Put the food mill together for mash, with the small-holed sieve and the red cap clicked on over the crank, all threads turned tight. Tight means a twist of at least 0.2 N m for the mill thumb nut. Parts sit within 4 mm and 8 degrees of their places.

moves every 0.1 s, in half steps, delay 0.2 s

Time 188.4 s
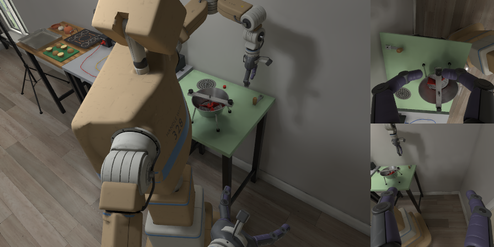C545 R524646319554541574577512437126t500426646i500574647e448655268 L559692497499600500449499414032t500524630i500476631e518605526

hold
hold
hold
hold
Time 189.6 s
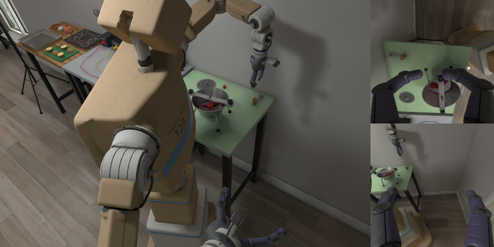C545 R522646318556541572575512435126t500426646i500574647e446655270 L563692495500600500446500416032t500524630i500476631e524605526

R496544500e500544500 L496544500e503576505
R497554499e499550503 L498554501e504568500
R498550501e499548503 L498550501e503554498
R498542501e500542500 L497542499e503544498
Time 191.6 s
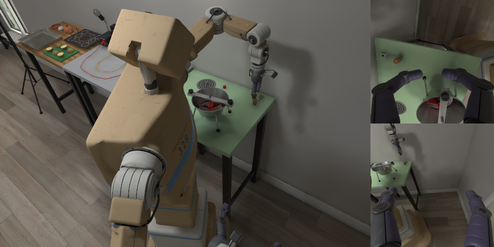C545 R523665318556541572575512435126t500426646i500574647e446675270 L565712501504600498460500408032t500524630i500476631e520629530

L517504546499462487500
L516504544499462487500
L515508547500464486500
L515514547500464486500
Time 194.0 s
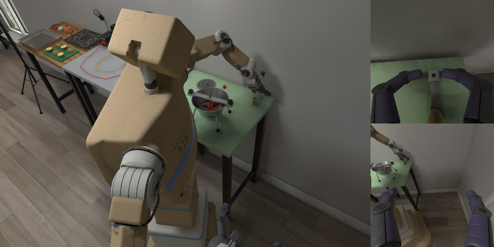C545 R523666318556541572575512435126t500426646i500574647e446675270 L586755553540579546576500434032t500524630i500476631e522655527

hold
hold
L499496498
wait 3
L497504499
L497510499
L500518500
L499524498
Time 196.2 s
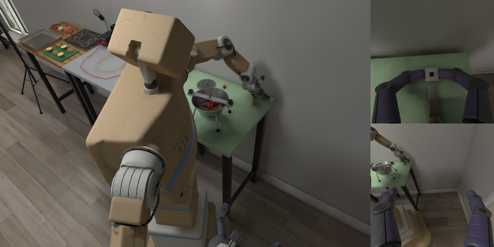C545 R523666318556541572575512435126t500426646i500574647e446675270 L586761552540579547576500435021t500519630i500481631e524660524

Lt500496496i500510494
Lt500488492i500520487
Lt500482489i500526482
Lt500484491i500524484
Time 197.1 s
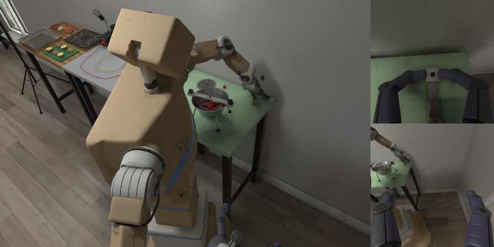C545 R523666318556541572575512435126t500426646i500574647e446675270 L586761552540579547576500435017t500517629i500484630e524660524

L500484500
L497468499
L497452499
L497430499
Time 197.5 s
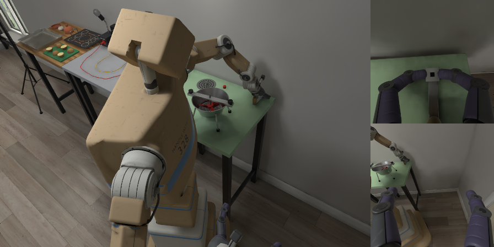C545 R523666318556541572575512435126t500426646i500574647e446675270 L586759552540579547576500435016t500517629i500484630e524659524

L497412499
L498400501
L498390501
L497386499
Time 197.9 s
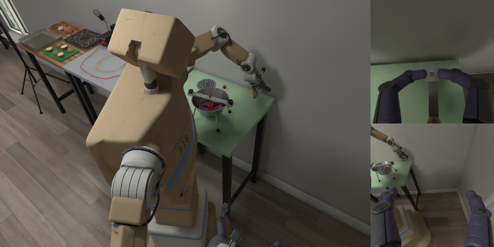C545 R523666318556541572575512435126t500426646i500574647e446675271 L586745552541579546576500435016t500517629i500484630e520651530

L499388498
L499400498
L498416501
L498438501
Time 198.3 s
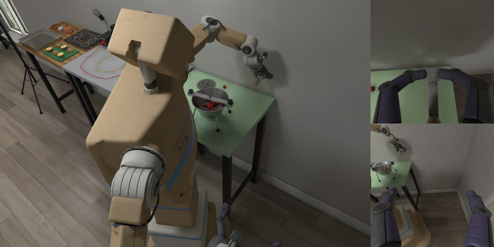C545 R523666318556541572575512435126t500426646i500574647e446675270 L586722552541579546575499434016t500517629i500484630e512642536

L497460499
L499478498
hold
hold
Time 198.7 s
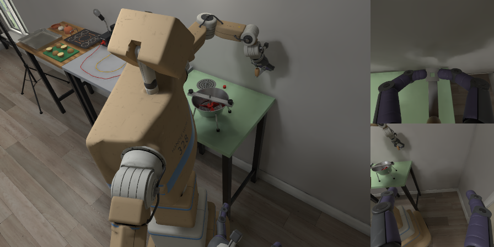C545 R523666318556541572575512435126t500426646i500574647e446675270 L586711552541579546576500435016t500517629i500484630e509638538

hold
B500500501
B498501508
B494502521
B489503537
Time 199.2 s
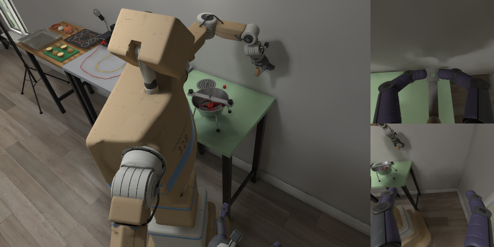C545 R523666318556541572575512435126t500426646i500574647e446675270 L586711552540579547576500435016t500517629i500484630e510638537

L494496501500500500500 B485504551
B482505562
B480506569
B479506574
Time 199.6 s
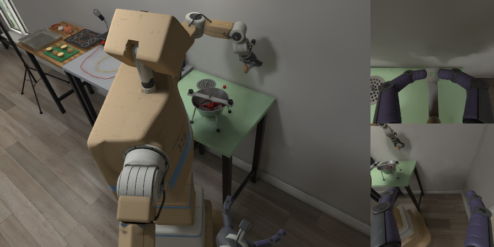C545 R527666326549541577581512442126t500426646i500574647e455675272 L567711565535579551582500443016t500517629i500484630e492638543

B479506576
B480505572
B481505565
B485504553
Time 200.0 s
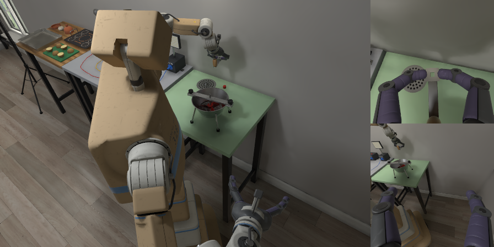C545 R533665343534541585590512458126t500426646i500574647e474675277 L529711585526579556591500458016t500517629i500484630e455638550

Li500527481 B489503540
B493502526
hold
hold
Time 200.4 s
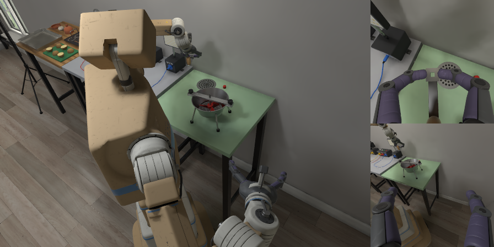C545 R535665360518541590596512475126t500426646i500574647e488674283 L487711598515579560597500475016t500517629i500484630e426638550

L498496498
hold
hold
hold
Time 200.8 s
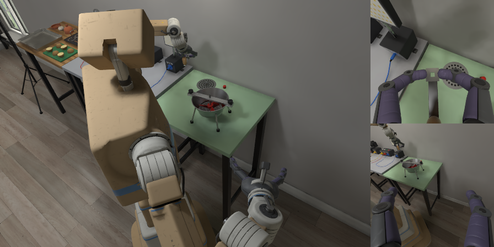C545 R536666362516541590597512477126t500426646i500574647e490674284 L483711599514579560597500477016t500517629i500484630e423638550

hold
hold
E496500
E476498
E448496
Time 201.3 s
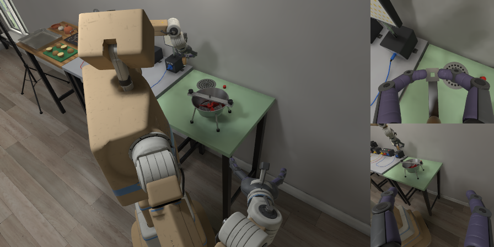C545 R536666362516541590597512477126t500426646i500574647e490675284 L483711598514579560597500477016t500517629i500484630e423638550

E423494
E418494
E435495
hold
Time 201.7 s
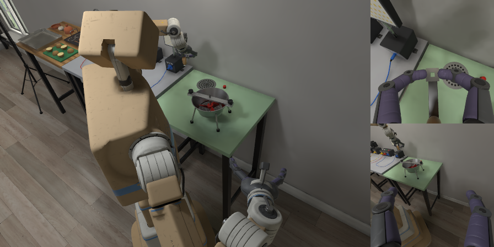C545 R536666362516541590597512477126t500426646i500574647e490675284 L483711598514579560597500477016t500517629i500484630e423638550

hold
hold
hold
hold
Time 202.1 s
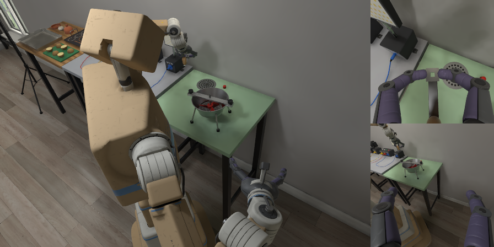C545 R536666362516541590597512477126t500426646i500574647e490675284 L483711598514579560597500477016t500517629i500484630e423638550

hold
L498496496
L501496488500504500500
L506498477500506500500
L511500459500512500500
L519500439500518500500
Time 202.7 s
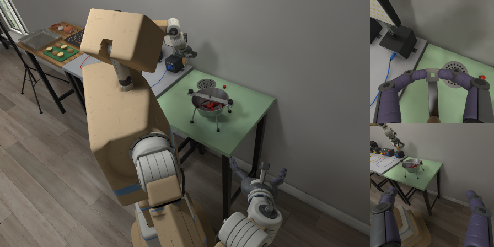C545 R536666362516541590597512477126t500426646i500574647e490675284 L484711597515579560597500476016t500517629i500484630e423638550

L524500419500526500500
L531502404500530500500
L532502399500532500500
L535502395498532501500
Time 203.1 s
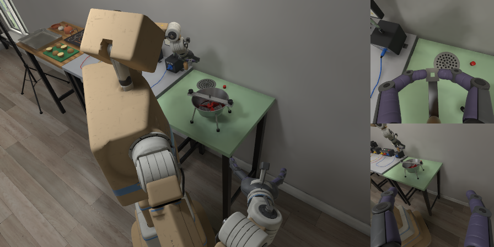C545 R536666362516541590597512477126t500426646i500574647e490675284 L488712584523578558592501462016t500517629i500484630e422639550

L534502394498532501500
L534500394497534499500e538490499
L533498396497532499500e546488497
L533498396498532501500
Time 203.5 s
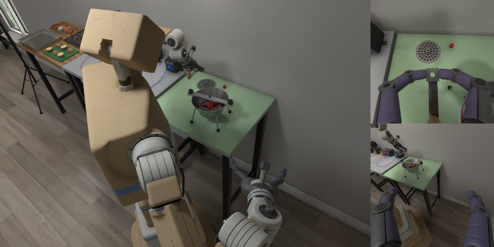C545 R536666362516541590597512477126t500426646i500574647e490675284 L496713562536578551581501442016t500517629i500484630e426639550

L534498394500532500500
L532500394500534500500e572490487
L532498399498532501500e572482480
L530502407498530501500e569484477
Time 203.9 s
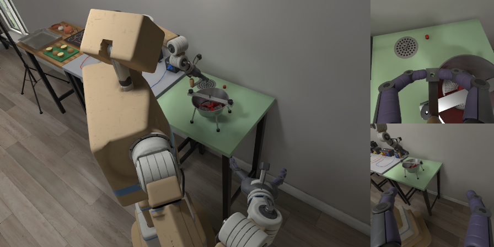C545 R536666362516541590597512477126t500426646i500574647e490675284 L504713540547578541566501425016t500517629i500484630e437637549

L523506426498522501500e558496478
L517508445500518500500
L509508464
L502508481497506499500
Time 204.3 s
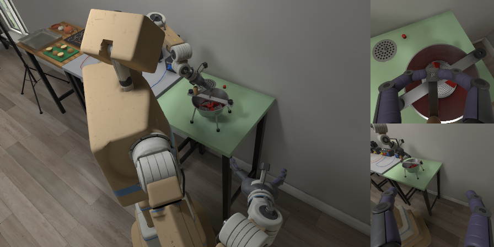C545 R536666361516541590597512477126t500426646i500574647e490675284 L510714522553579531550501414016t500517629i500484630e452635544

L499504494
hold
L498498501500500500500
L497496499
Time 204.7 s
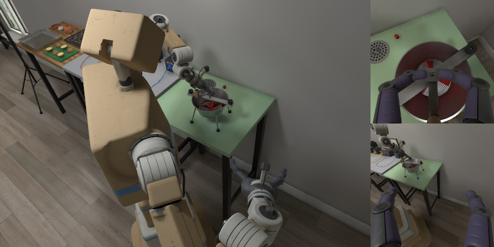C545 R536666361516541590597512477126t500426646i500574647e490675284 L511716519555579529547500412016t500517629i500484630e455636543

hold
hold
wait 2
L496498502
hold
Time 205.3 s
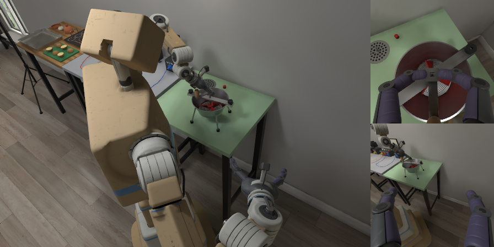C545 R536666361516541590597512477126t500426646i500574647e490675284 L511716519555579529547500412016t500517629i500484630e455636543

L496498502
hold
hold
hold
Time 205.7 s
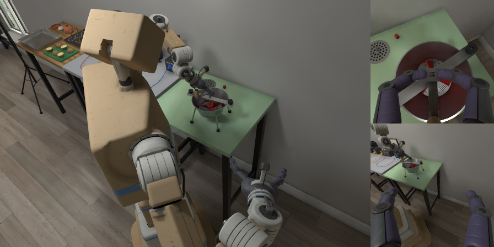C545 R536666361516541590597512477126t500426646i500574647e490675284 L511716519554579529547500412016t500517629i500484630e455636543

L497500499
L497502499502500499500
L497506499501498497500
L497508499
L497512499501498497500
L497516499
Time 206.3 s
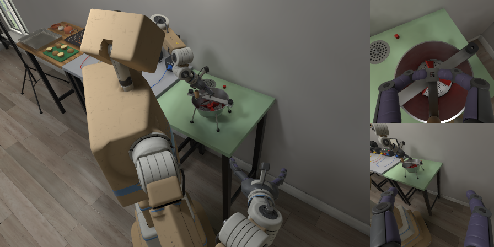C545 R536666362516541590597512477126t500426646i500574647e490675284 L511717519555578529547500412016t500517629i500484630e455637543

L498516501
L496516502
L496516500499500498500
L497516499
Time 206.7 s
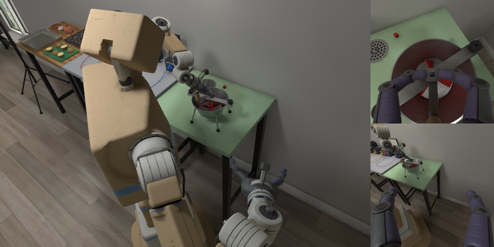C545 R536666361516541590597512477126t500426646i500574647e490675284 L511721519555577530548500412016t500517629i500484630e456640542

L498510501
L497506499
hold
hold
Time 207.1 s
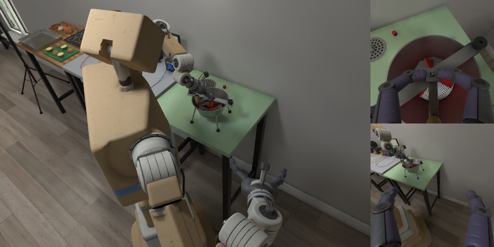C545 R536666361516541590597512477126t500426646i500574647e490675284 L511724519556577530548500412016t500517629i500484630e455643543

hold
Lt500485491i500525482
Lt500493497i500513494
Lt500501500i500500501
Lt500503500i500498500
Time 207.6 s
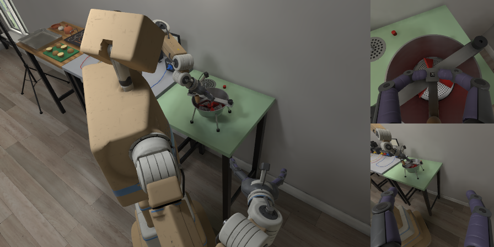C545 R536666361516541590597512477126t500426646i500574647e490675284 L511724519556577530548500412016t500517629i500484630e454643543

Lt500505500i500495500
Lt500512501i500487499
Lt500512502i500487500
Lt500507501i500491500
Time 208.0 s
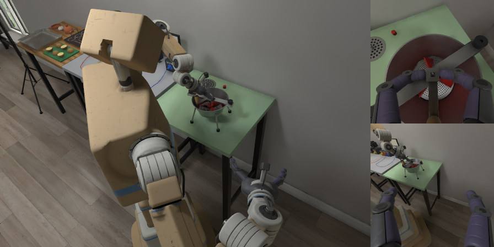C545 R536666361516541590597512477126t500426646i500574647e490675284 L511725519556577530548500412024t500521629i500481630e454643543

Li500497500
Lt500499499
hold
L498488501
L498474501
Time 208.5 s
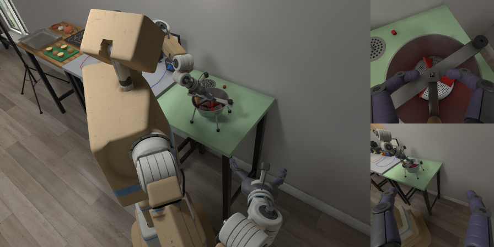C545 R536666361516541590597512477126t500426646i500574647e490675284 L511725519556577530548500412043t500530630i500471630e454643543

L497454499
L497434499e513444491
L497434499e513434489
L498448501e510438488
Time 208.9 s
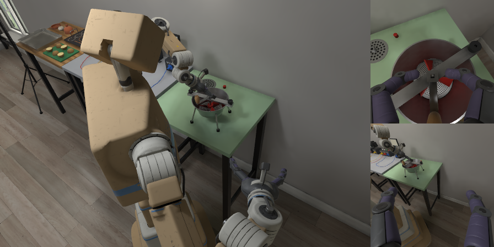C545 R536666362516541590597512477126t500426646i500574647e490675284 L511720519556577530548499412043t500530630i500471630e455640543

L498468501e509462491
Le506484495
hold
L496498502
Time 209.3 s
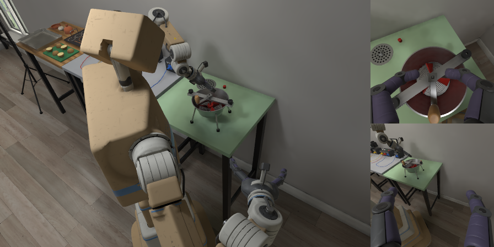C545 R536666361516541590597512477126t500426646i500574647e490675284 L511709519556577530548499412043t500530630i500471630e456629541

hold
hold
Lt500503503i500497503
Lt500513512i500486512
Lt500529517i500470517
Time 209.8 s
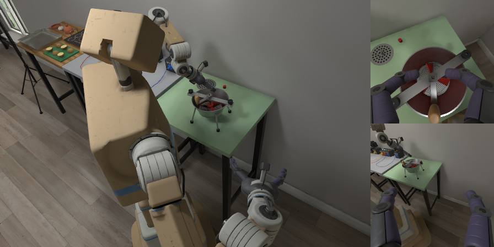C545 R536666361516541590597512477126t500426646i500574647e490675284 L511709519556577530548499412043t500530630i500471630e457628541

Lt500537513i500462513
Li500474506
Lt500517499i500483499
Lt500508498i500493499
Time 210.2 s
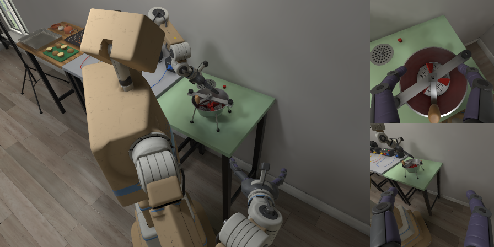C545 R536666361516541590597512477126t500426646i500574647e490675284 L511709519556577530548500412110t500563648i500436648e457628541

Lt500504499i500496499
Lt500499500i500502500
L499494503t500486500i500512500
L501490506t500488500i500512500
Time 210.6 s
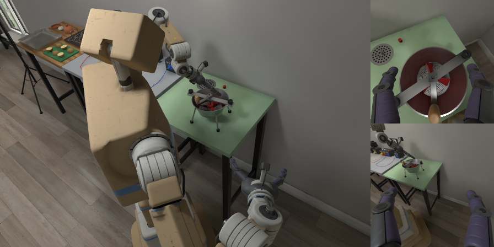C545 R536666361516541590597512477126t500426646i500574647e490675284 L511709519556577530548500412126t500575646i500426647e457628541

L505488520500498500500t500490499i500511499
L512488537500496500500t500494499i500511499
L520492557500494500500t500495500i500511500
L525496572500492500500t500495500i500512500
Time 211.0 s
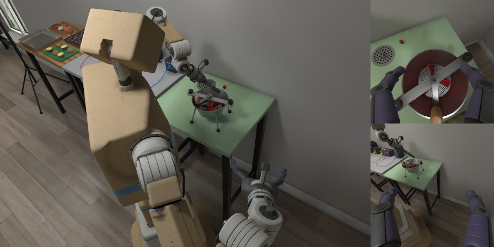C545 R536666361516541590597512477126t500426646i500574647e490675284 L512708522556577531549500413104t500561646i500440647e454628542

L528500582500490500500t500494500i500513500
L531504589500490500500t500492500i500512500
L531506589500490500500t500492500i500512500
L531506589499490498500t500492500i500512500e488506504
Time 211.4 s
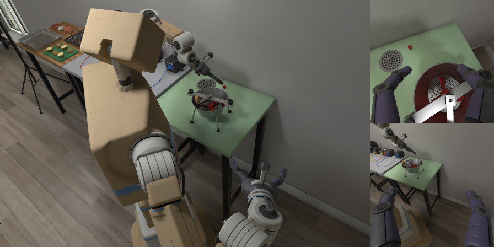C545 R536666362516541590597512477126t500426646i500574647e490675284 L518708537553578534554500416083t500554646i500455646e445631546

L531514585499490498500t500492500i500512500
L528522578500492500500t500492500i500505500
L526538570500490500500t500492500i500505500
L522552563500490500500t500489500
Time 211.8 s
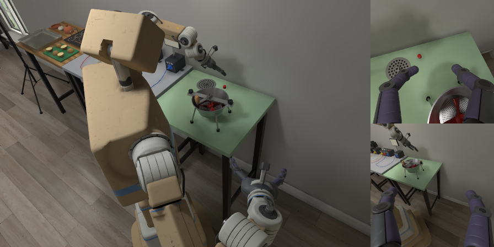C545 R536666362516541590597512477126t500426646i500574647e490675284 L525711555550578537560500420059t500544646i500468647e442633547

L520566553500490500500t500499500
L517578547500490500500t500490498i500517496
L515582544502490499500t500495500i500501500
L516582541502490499500t500487498i500515496
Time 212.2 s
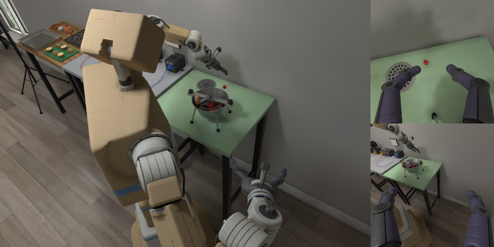C545 R536666362516541590597512477126t500426646i500574647e490675284 L530722568546579540565500424048t500536646i500471646e448638546

L514580538499492498500t500499501i500492502
L512576532499492498500
L507568523500494500500
L507556514500494500500
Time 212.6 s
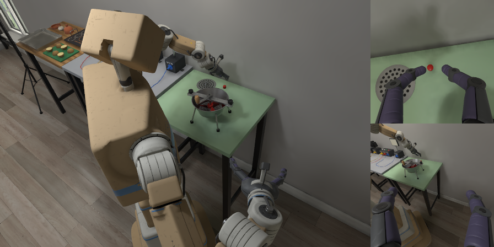C545 R536666362516541590597512477126t500426646i500574647e490675284 L533737577544579543570500428028t500526645i500481644e457649541

L504540507
L501526502
L500512500
hold
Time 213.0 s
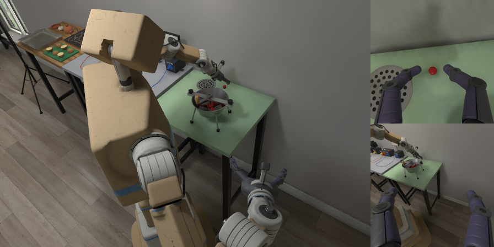C545 R536666362516541590597512477126t500426646i500574647e490675284 L535750581542579544572500431041t500529646i500471647e463659535

L497498499
hold
Lt500498500i500503500
L497500499t500495500i500505500
L497504499t500495500i500505500
L497512499t500495500i500505500
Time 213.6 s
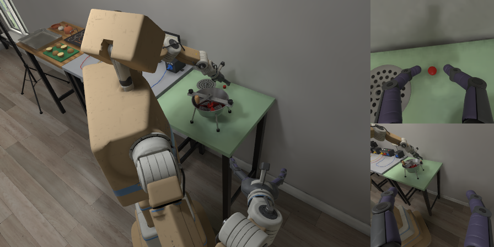C545 R536666362516541590597512477126t500426646i500574647e490675284 L535752581542579545572500431041t500529646i500472647e464661534

L497518499t500495500i500505500
L497522499t500495500i500505500
L497520499502498499500t500495500i500505500
L496516497t500495500i500505500
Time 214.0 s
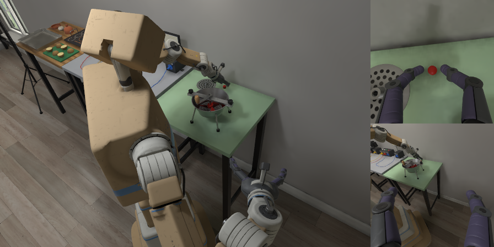C545 R536666362516541590597512477126t500426646i500574647e490675284 L535755581542579544572500431029t500523646i500478647e465664532

L497508499t500495500i500505500
L497502499t500495500i500505500
Lt500499499i500503499
Lt500495498i500509496
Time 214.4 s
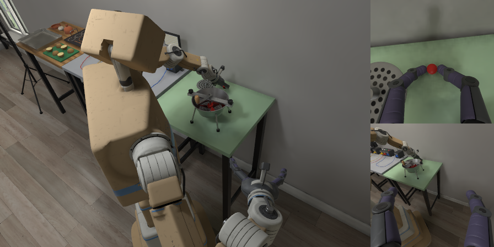C545 R536666362516541590597512477126t500426646i500574647e490675284 L535758581542579545573500432018t500517646i500483647e467668529

Lt500491496i500515493
Lt500489495i500516493
hold
Lt500489496
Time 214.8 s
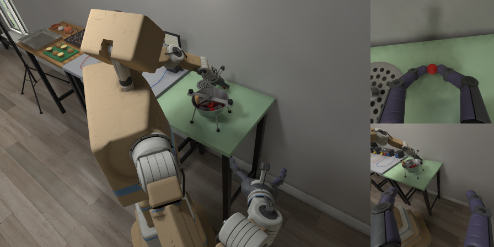C545 R536666362516541590597512477126t500426646i500574647e490675284 L535759581542579545573500432015t500516646i500485646e467668529

L496494500
L497488499
L496476497500502500500
L495462494500504500500
